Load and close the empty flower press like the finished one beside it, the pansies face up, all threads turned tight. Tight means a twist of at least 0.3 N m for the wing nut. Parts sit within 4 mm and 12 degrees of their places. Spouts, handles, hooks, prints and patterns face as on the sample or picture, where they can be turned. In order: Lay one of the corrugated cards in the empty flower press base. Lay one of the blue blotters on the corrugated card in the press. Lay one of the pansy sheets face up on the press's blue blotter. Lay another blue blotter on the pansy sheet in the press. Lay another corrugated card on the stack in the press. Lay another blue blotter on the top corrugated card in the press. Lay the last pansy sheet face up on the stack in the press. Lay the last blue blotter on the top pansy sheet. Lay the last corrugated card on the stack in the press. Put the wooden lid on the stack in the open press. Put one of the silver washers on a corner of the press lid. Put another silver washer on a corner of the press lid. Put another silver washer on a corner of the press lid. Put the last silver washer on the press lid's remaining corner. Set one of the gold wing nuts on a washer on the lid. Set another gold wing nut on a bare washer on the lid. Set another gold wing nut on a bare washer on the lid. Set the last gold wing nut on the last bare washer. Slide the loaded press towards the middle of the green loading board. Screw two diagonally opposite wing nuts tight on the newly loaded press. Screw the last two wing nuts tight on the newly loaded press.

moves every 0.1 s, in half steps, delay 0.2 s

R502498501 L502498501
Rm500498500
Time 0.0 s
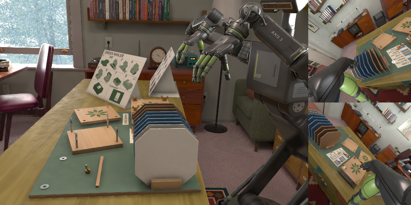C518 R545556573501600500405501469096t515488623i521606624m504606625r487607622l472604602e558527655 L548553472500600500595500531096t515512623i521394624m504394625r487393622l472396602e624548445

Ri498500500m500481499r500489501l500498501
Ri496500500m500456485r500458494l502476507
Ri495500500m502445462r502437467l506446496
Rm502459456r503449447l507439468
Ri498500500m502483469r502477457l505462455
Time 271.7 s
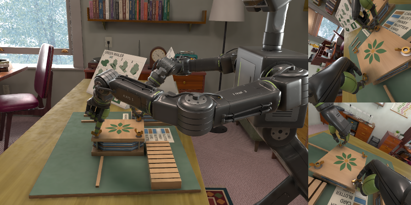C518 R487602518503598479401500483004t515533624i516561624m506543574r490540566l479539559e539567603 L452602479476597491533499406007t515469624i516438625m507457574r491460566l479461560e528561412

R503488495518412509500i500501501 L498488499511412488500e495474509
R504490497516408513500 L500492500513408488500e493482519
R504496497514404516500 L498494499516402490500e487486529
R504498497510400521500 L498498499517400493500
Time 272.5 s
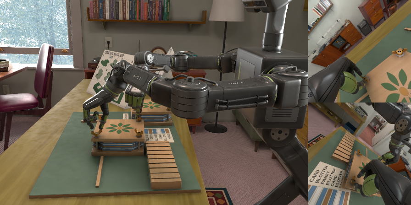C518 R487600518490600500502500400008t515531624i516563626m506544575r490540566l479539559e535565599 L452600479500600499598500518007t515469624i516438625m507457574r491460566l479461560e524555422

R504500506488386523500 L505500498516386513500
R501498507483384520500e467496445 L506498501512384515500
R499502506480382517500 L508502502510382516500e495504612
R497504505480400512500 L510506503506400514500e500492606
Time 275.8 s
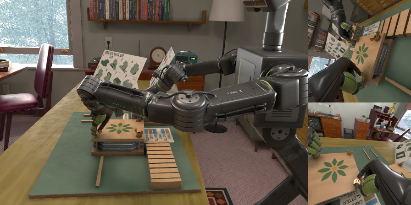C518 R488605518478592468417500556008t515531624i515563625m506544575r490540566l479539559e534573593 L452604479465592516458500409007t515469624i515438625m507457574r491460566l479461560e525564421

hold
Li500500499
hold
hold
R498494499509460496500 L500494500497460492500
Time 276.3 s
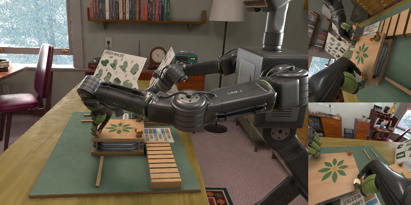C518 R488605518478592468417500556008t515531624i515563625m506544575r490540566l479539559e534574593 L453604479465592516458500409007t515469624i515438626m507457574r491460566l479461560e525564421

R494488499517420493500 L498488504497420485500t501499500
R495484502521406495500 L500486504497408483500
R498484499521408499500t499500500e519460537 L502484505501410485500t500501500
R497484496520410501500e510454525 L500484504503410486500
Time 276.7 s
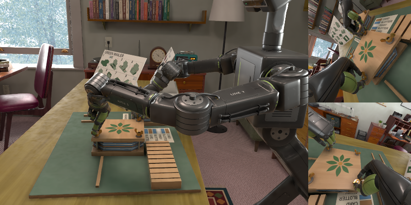C518 R487604518493595470402500522007t516531624i515563625m506544575r490540566l479539559e537571598 L452603479468595502494500400006t515468624i515438625m507457574r491460566l479461560e526563416

R497484496520410505500e504462513 L498486504507410486500e499486497
R500484496518412509500e500476504 L497488501510412485500e495494509
R502486496517410511500 L498490499511410488500
R504492497515406514500 L498492499512406490500
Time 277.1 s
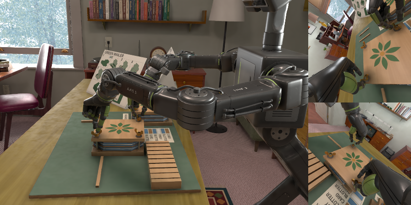C518 R487601518507599488414500450007t515531624i515563625m506544575r490540566l479539559e539561604 L452601479485598487563500422007t515470624i515438625m507457574r491460566l479461560e527559412

R505496496513402518500 L498494499515404492500
R506498496510402521500 L499498497518402496500
R505498498507400522500 L500498496517402497500
R506498501503398524500 L502498496518400500500e487500547
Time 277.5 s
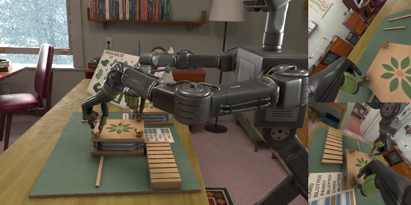C518 R487601518500600500459500409007t515531624i515563625m506544575r490540566l479539559e538560603 L452600479497600491596500473007t515470624i515438625m507457574r491460566l479461560e526557416

R506498501499394524500 L502498496519396503500
R504500505493392523500 L504498497517394506500
R504502506488388523500 L505502498515390510500e487506579
R501500507482384522500e467504445 L507498499512386515500
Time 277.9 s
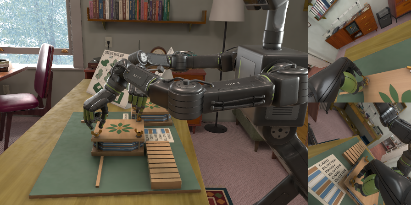C518 R487600518484599494533500406007t515531624i515563625m506544575r490540566l479539559e534563597 L451600479498600504589500546007t515470624i515438625m507457574r491460566l479461560e523557425

R499498506479384519500 L507498499509384518500
R498506504483412512500e470494440 L508508502506410514500
R500522500493456505500 L506526501504456506500
R503526499504512500500 L502528496499514497500
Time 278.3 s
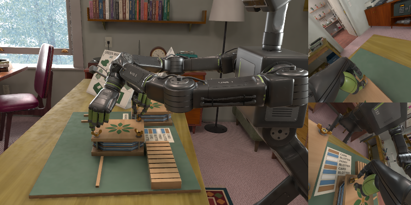C518 R487601519486593466592499461007t515531624i515563625m506544575r490540566l479539559e528565586 L451600479481598505527500596007t515470624i515438625m507457574r491460566l479461560e521559443

R505514494514566494500 L500514496495570488500e500504433
R506500492520598488500 L500500496493604483500e500490408
R505496491520608483500 L501496498490614484500
R502496492514610480500 L500498500487614486500
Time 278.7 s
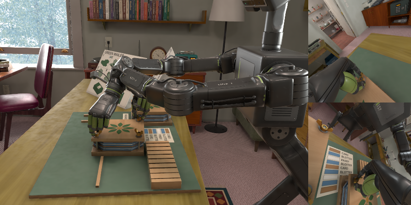C518 R487605519482596478576500435007t515531624i515563625m506544575r490540566l479539559e530566590 L451604479489599507557501582008t515470624i515437625m507457574r491460566l479461560e521560437

R499496493509608478500 L499496502482614491500t499499500
R498496495505608478500i500500501 L499496502482614495500t498499500
R497498496500604478500 L502496501483610498500
R496498498496600478500 L504498502483604503500i500500501
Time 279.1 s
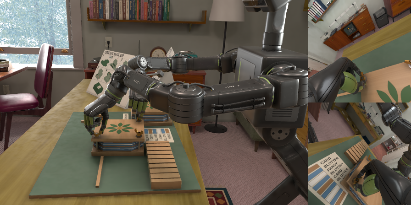C518 R487605518489599500505500400008t515531624i515563625m506544575r490540566l479539559e535564599 L451605479500600497599500511008t516470624i515437625m507457574r491460566l479461560e524560421

R497498501490598479500 L504498502484602505500t498499500
R500498500487594482500 L504498500487600509500t498499500
R502498501486590484500i499500499e511532505 L504498500490594511500t498499500e511504479
R501498503485586486500t501500500e510562494 L505498498491590513500i500502499
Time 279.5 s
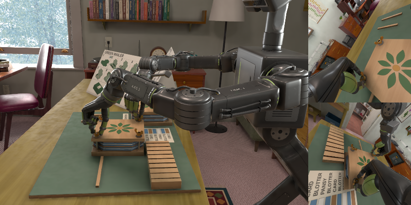C518 R487605518504600496438499421008t514531624i516563626m506544575r490540566l479539559e539563604 L452605479491599487580499440008t516469625i515436626m507457574r491460566l479461560e527561414

R501500503483586489500 L505496498493588514500
R503500504483586494500 L506498496495588515500t498499499
R505498503482584495500 L505498496499588515500
R505498503480584499500t502501500 L505498494501590516500
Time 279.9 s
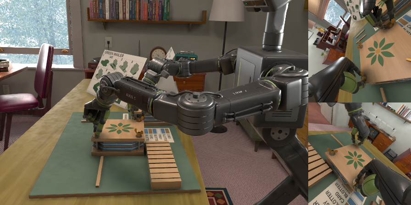C518 R487605518506598482406500466008t514530624i515563625m506544575r490540566l479539559e540571603 L452605479476597491534500406007t515469625i515437626m507457574r491460566l479461560e528562412

R507500504479586501500 L505500494503592517500
R506500501483574503500 L505496496503564513500t499499500
R504498500492542503500 L502492501500492500500
Rt502502499 L500488504495432488500e512488463
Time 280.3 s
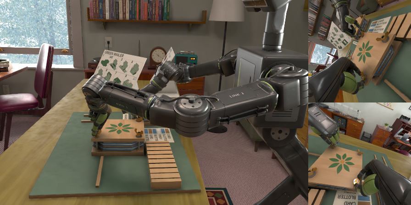C518 R487605519489594468405500533009t514530625i515563625m506544575r490540566l479539559e538579597 L452605479465593513467501405007t514469624i515437625m507457574r491460566l479461560e526566420

L502486505497410485500t500499500e511480461
L500484504501410485500t501500500i500499500e506474474
Rt503501500 L498486504505410485500t501501500e503474486
Ri500499500 L496486503507412486500e496464498
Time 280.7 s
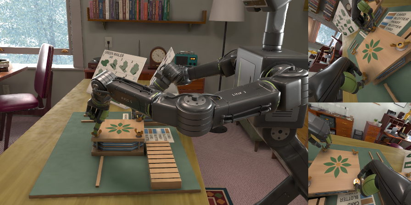C518 R487605518486594468408500538008t515531624i515563625m506544575r490540566l479539559e538579596 L452603479471596495516500401006t514468624i515438625m507457574r491460566l479461560e527563414

L497486501509412487500e495464506
Rt502502500 L500488500513410488500e494476512
L500494500514406489500e492484521
L498498499516400490500
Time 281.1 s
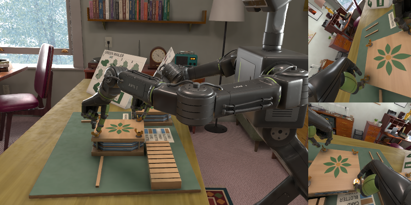C518 R487605519487594468407500538008t515530624i515563625m506544575r490540566l479539559e538579596 L452600479490599487578500437007t515469624i515437625m507457574r491460566l479461560e527555413

L499500497519392494500
L499496497521384499500
L502498496521382504500e483500561
L505498496519382507500
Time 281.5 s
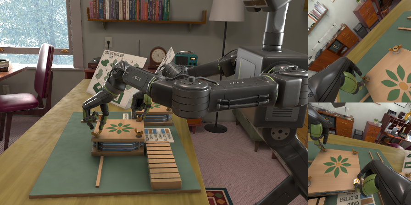C518 R487605519487594468407500538008t515531624i515563625m506544575r490540566l479539559e538579596 L451600479500600498599500511007t515469624i515437625m507457574r491460566l479461560e524554421

L506498496517382511500
L507500499513382514500e488506595
Rt501502500 L506500501510382516500
L508504502507394517500e498498609
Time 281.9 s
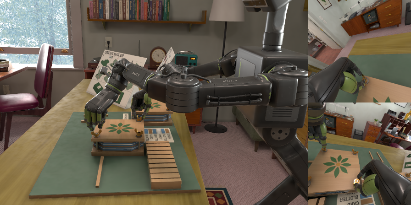C518 R487605519487594468407500538008t515531624i515563625m506544575r490540566l479539559e538579596 L451600479491599508564500577007t515469624i515437625m507457574r491460566l479461560e522555432

L508518502504436511500e504500572
L504528497501486503500e503504517
L501522494497544492500e499500454
L499508493497586485500e495492417
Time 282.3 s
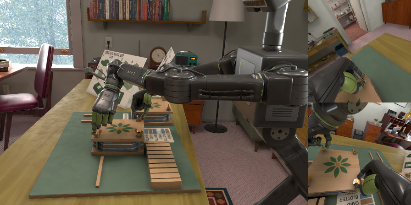C518 R487605519487594468407500538008t515531625i515563625m506544575r490540566l479539559e538579596 L452603479478597502511500599007t515469624i515437625m507457574r491460566l479461560e521555450

L500494496493602483500e501488411
L501496498490606484500
L499496502487606486500t499499500
L499496502485606490500
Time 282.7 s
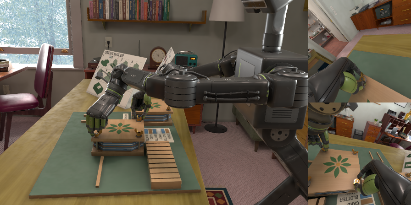C518 R487605519487594468407500538007t515532625i515563625m506544575r490540566l479539559e537580596 L452605479491599507565501576008t516470624i515437625m507457574r491460566l479461560e521554436

L501496503485606495500t498499500i500501500
Rt502500499 L504496502483606498500e514494446
L504496502483606503500t497499500
L504496502484606505500
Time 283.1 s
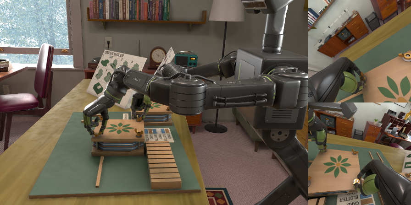C518 R487605519487594468407500538007t515532624i515563625m506544575r490540566l479539559e537580596 L452605479500600495600500499008t517469624i515436626m507457574r491460566l479461560e524553419

L504498500487598509500i500502500
L504498500488590510500t497499500
L503498499494562508500e505510489
Rt502500501 L501498498498526504500t497499499
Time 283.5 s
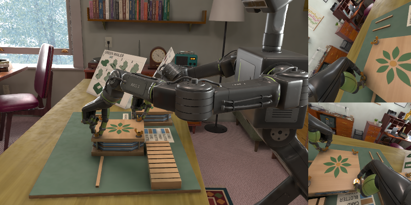C518 R487605519487594468408500538007t515531624i515563625m506544575r490540566l479539559e538580596 L452605479490599487579500438008t516469625i515436626m507457574r491460566l479461560e527554414

Rt501500501
Li500501499
R501498498500498500500 Li500501499
R499494497508466497500t501501500
